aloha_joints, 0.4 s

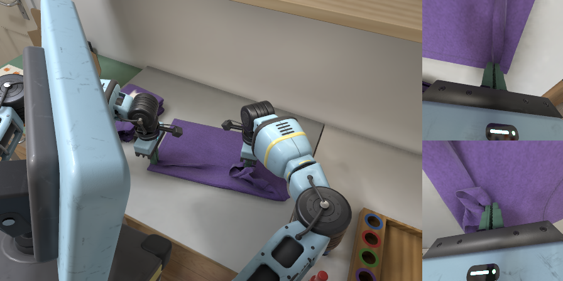R joints 128 30 -99 75 98 -87 -53, 612 -202 25, 0 0 -100, 99 13 0, 3. L joints 133 23 -103 96 -79 81 -13, 512 79 24, 0 -1 -100, -99 -12 0, 3. Torso joints 368. Base. Camera 55 -296 743, 62 25 -74, 39 -92 2
[2.325, 0.407, -1.804, 1.678, -1.374, 1.406, -0.219, 0.03, 2.228, 0.532, -1.723, 1.315, 1.707, -1.520, -0.928, 0.03, 0.368, 0.000, 0.000, 0.000]

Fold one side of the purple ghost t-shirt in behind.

[2.322, 0.402, -1.806, 1.650, -1.373, 1.407, -0.242, 0.17, 2.219, 0.509, -1.721, 1.270, 1.704, -1.518, -0.950, 0.17, 0.366, 0.000, 0.000, 0.000]
